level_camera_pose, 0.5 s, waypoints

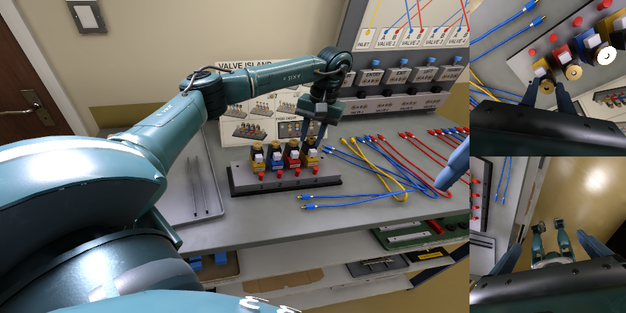R 264 150 101, 0 100 0, 70 0 -72, 110. L 223 334 480, 0 100 0, -81 0 59, 33. Base. Head 46 40. Camera 1355, 0 64 77, 100 0 0
R566537275500600500570500428110 L556584370500600500419500559033 B500500500 E500500

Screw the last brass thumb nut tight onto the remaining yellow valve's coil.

L556584370501600500412501452033 E499500
